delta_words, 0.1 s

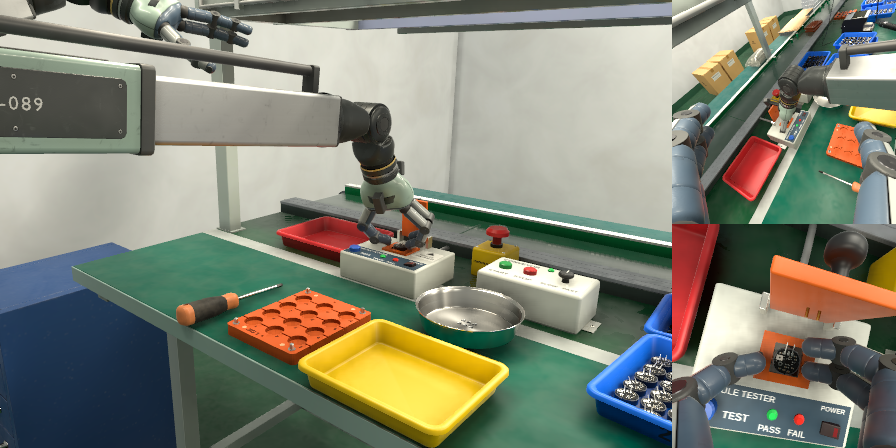R 117 311 945, 28 91 31, 90 -14 -41, 29, tips 0 -24 129, 12 22 131, -12 22 131. L -173 -20 907, 91 41 -6, -21 33 -92, 126, tips 0 75 145, 12 -74 147, -12 -74 147. Camera 371, 0 28 96, 100 -1 0

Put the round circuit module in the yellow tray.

R down 3 close 1t500501500i500500500m500500500 L right 0
